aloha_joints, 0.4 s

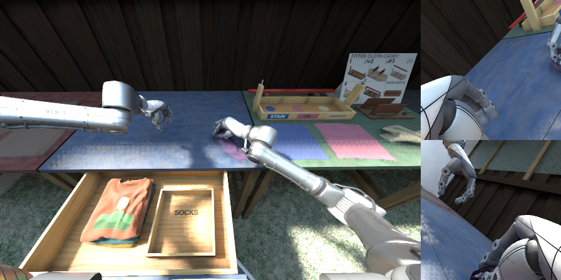R joints 31 39 -43 116 32 -29 22, 642 -29 841, 38 53 -76, 51 57 65, 5, tips 16 36 136, 26 55 136, 8 59 137, -11 52 131. L joints 87 76 -96 129 44 -45 74, 622 201 908, 10 -4 -99, -93 36 -10, 35, tips 14 -25 135, 25 -76 136, 6 -76 135, -12 -77 132. Torso joints 600. Base. Head 0 45. Camera 136 1 1301, 70 0 -71, 0 -100 0
[1.513, 1.330, -1.682, 2.250, 0.764, -0.790, 1.291, 0.34, 0.014, -0.025, 0.135, 0.025, -0.076, 0.136, 0.006, -0.076, 0.135, -0.012, -0.077, 0.132, 0.538, 0.681, -0.745, 2.028, 0.564, -0.507, 0.389, 0.05, 0.016, 0.036, 0.136, 0.026, 0.055, 0.136, 0.008, 0.059, 0.137, -0.011, 0.052, 0.131, 0.600, 0.000, 0.000, 0.000, 0.002, 0.786]

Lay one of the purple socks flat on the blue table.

[1.513, 1.329, -1.682, 2.249, 0.764, -0.791, 1.291, 0.34, 0.014, -0.025, 0.135, 0.025, -0.076, 0.136, 0.006, -0.076, 0.135, -0.012, -0.077, 0.131, 0.505, 0.658, -0.729, 2.021, 0.528, -0.481, 0.382, 0.00, 0.019, 0.057, 0.130, 0.023, 0.044, 0.132, 0.007, 0.051, 0.133, -0.011, 0.052, 0.131, 0.600, 0.000, 0.000, 0.000, -0.001, 0.784]
